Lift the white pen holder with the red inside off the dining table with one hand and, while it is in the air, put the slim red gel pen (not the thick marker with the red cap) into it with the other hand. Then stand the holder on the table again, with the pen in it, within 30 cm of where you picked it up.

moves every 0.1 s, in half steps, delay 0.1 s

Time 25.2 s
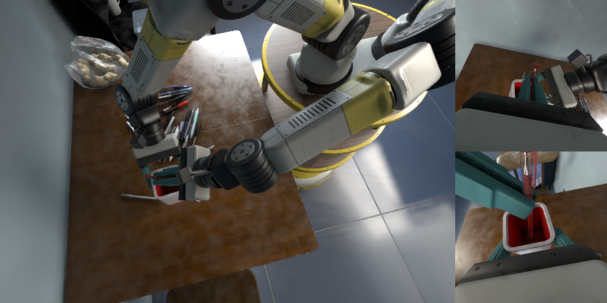C567 R455660288522571433405500469080e499546339 L451638289419557509500485599007e582577324

L507526508
L505516507500502500517
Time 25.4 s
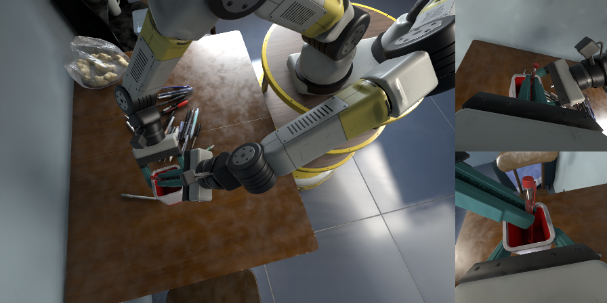C567 R455660288522571433405500469080e499546339 L452642290419557509500485599007e582578324

L503506504
hold
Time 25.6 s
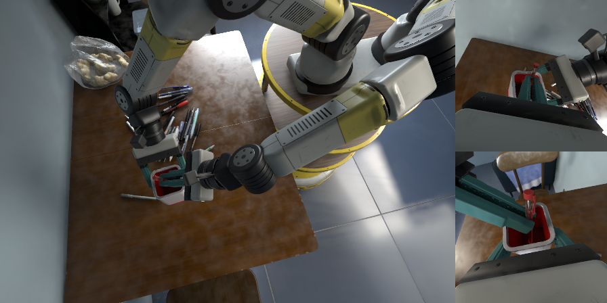C567 R455660288522571433405500469080e499546339 L452644290419557509501485599007e582579323

hold
hold
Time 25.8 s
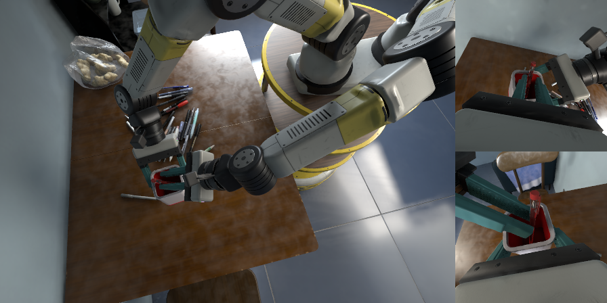C567 R455660288522571433405500469080e499546339 L452644290419557510501485599024e582579323

hold
R489512496500502500500 L513492501
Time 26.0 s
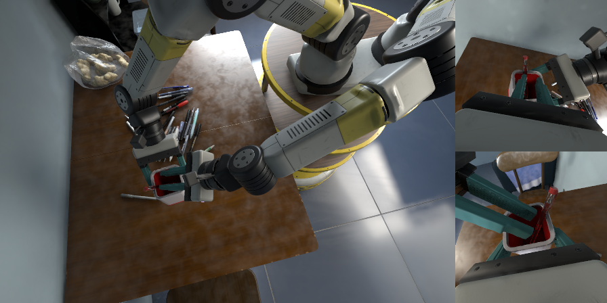C567 R455660288522571433405500469080e499546339 L452644290419557509501485599024e582579323

R473526487500506500500 L528484499
R450534475500512500500 L548474497
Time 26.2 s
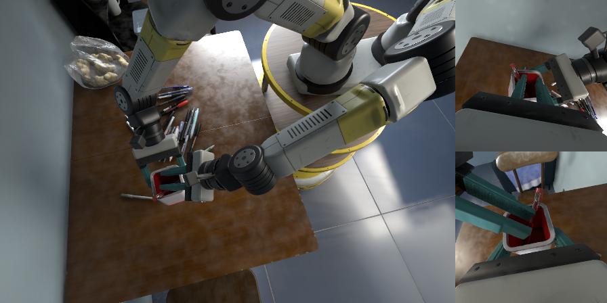C567 R453662287521571433405501470080e497549337 L454643290419557509501485599024e585576322

R428536465499516502500 L564472497
R419534460499518502500 L575472493
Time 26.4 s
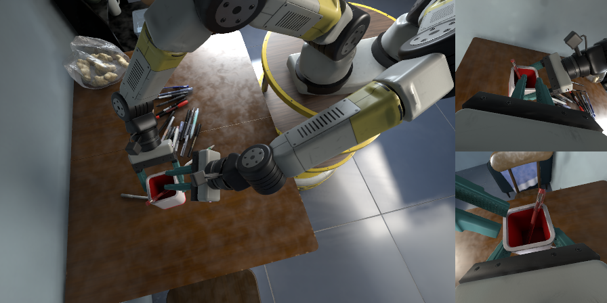C567 R447666283518571432403501475080e494555335 L460640289418557509501485599024e592571320

R417532461499520502500 L576476494
R417530461499520502500 L576478494
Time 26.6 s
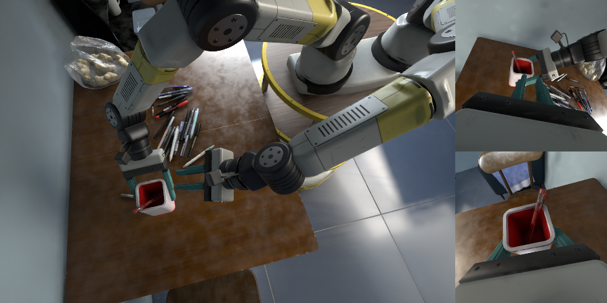C567 R438670278514571431402501481080e491562333 L468638288418557509500485599024e600566318

R420532462499518502500 L577480493
R435532469499514502500 L573480492
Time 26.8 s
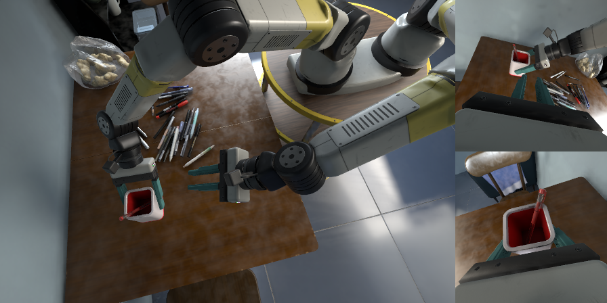C567 R429674274509571430401501488080e487569332 L476635287418557509501485599024e608562316

R453530478497510501500 L566480496
R468526487 L548482499
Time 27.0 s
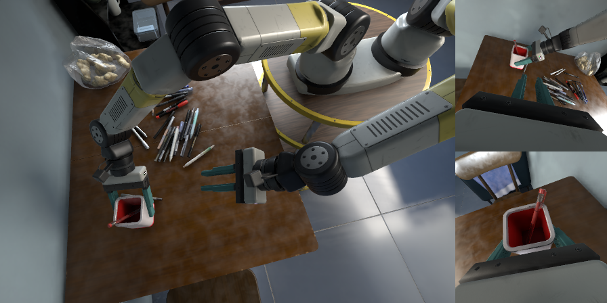C567 R422678270506571430400501492080e485575331 L484633286418557509500485599024e615559315

R482522492 L530488499
R493516496 L513492501
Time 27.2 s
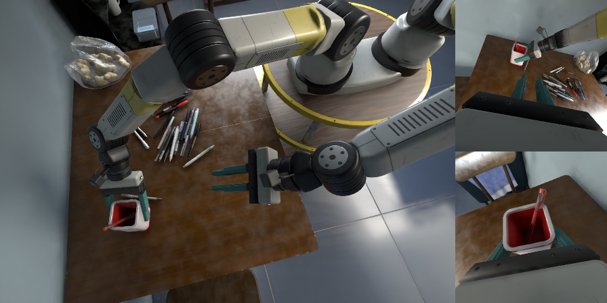C567 R419681269505571429400501494080e484579331 L488632286419557509501485599024e618558315

R497510501
R499506502
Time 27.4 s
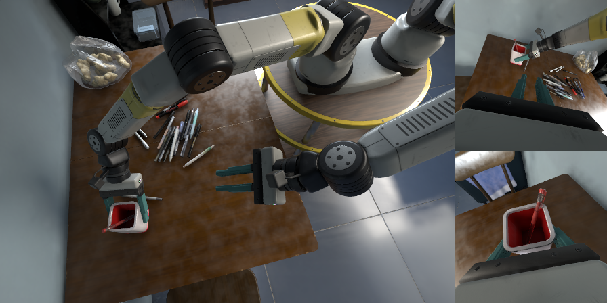C567 R418683268505571429400500494080e483581331 L489631286419557509501485599024e618557315

hold
hold
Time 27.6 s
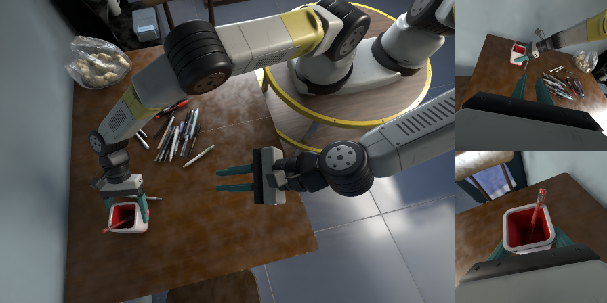C567 R418684268505571430400500494080e483581331 L489631286419557509501485599024e618557315

R502498501500500500500
hold
L501500503
hold
